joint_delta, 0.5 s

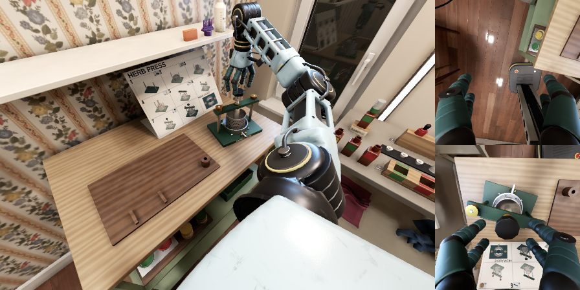R joints 53 83 -25 68 -106 114 80, 378 -633 230, 0 0 -100, 19 98 0, 67, tips 18 -42 132, 19 41 131, -19 41 131, -19 -40 131. L joints 113 65 -92 120 -72 102 -33, 387 239 246, 0 0 -100, 0 -100 0, 112, tips 19 66 131, 19 -66 131, -19 -66 131, -19 66 131. Torso joints 654. Base. Head -56 47. Camera 98 -68 555, 38 -57 -73, -83 -56 0

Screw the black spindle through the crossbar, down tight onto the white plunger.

R934529065514557522522523t500489500i500512500m500512500r500488500 L493501504502497500501500 T502 B500500500
